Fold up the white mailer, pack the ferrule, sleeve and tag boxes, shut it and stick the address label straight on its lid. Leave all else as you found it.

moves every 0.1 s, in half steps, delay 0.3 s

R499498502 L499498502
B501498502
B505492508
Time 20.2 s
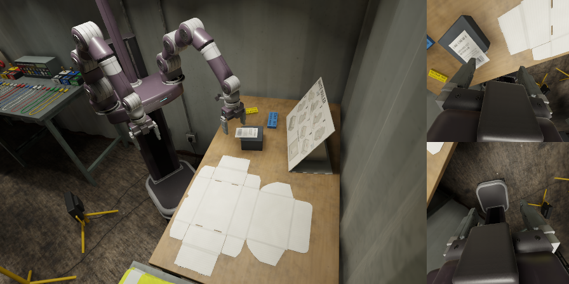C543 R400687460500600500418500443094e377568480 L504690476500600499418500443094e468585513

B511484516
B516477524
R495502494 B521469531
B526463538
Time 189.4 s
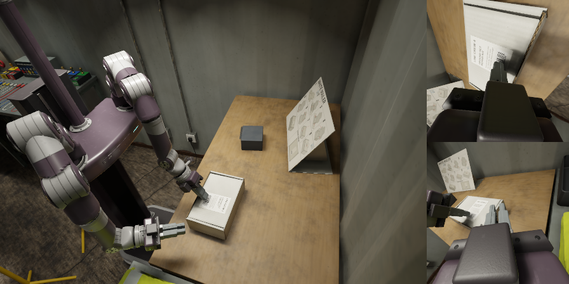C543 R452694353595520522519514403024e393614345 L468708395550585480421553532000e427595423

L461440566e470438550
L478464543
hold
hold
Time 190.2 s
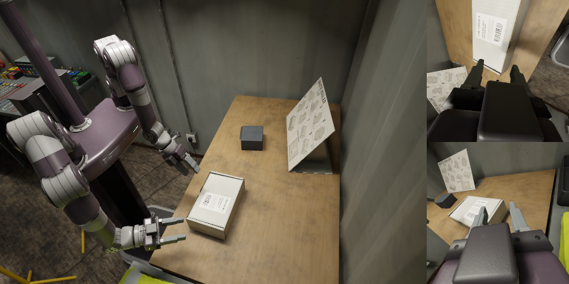C543 R452694353595520522519514403050e393614345 L457690411550585481421553531060e419573436

hold
hold
hold
hold
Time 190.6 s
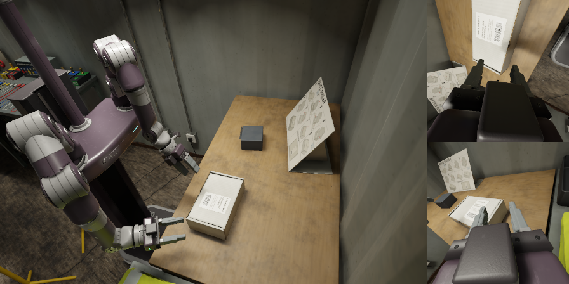C543 R452694353595520522519514403050e393614345 L457689412550585481421553531060e419573436

hold
hold
hold
hold
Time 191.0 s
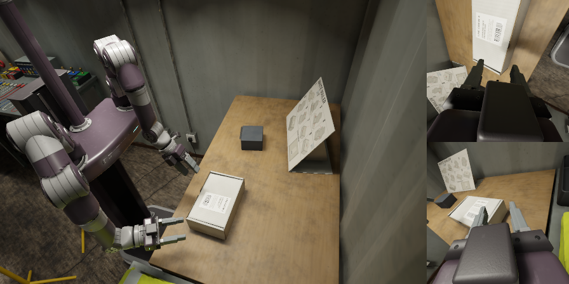C543 R452694353595520522519514403050e393614345 L457689411550585481421553531060e419573436

hold
hold
hold
hold
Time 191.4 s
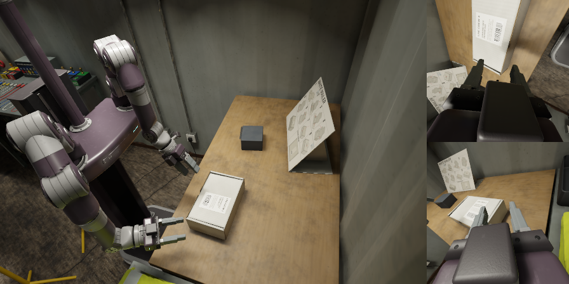C543 R452694353595520522519514403050e393614345 L457689412550585481421553531060e419573436

done
